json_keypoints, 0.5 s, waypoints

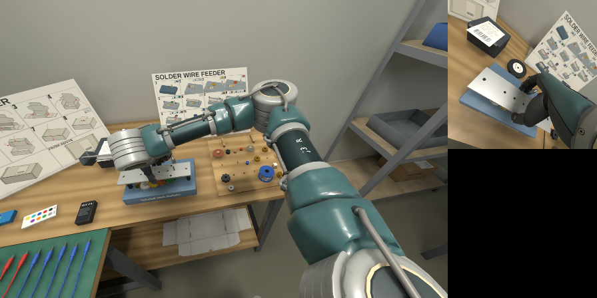R 545 -37 104, 0 0 -100, 93 -36 0, 52, tips 15 11 124, 23 79 125, 7 79 126, -10 43 56, -22 42 51. Base. Head -31 44. Camera 125 -45 552, 61 -37 -70, -52 -86 0
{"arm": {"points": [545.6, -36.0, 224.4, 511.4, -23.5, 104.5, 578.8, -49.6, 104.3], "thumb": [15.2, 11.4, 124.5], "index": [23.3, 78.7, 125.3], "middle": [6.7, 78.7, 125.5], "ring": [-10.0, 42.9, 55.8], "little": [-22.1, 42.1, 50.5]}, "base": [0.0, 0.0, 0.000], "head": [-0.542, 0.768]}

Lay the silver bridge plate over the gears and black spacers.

{"arm": {"points": [546.0, -37.1, 217.4, 518.3, -27.1, 97.4, 572.7, -48.1, 97.3], "thumb": [16.2, 37.5, 120.5], "index": [22.3, 66.4, 124.2], "middle": [6.2, 64.4, 122.0], "ring": [-10.2, 43.1, 55.7], "little": [-21.7, 42.1, 50.4]}, "base": [-0.1, -0.3, -0.001], "head": [-0.541, 0.769]}
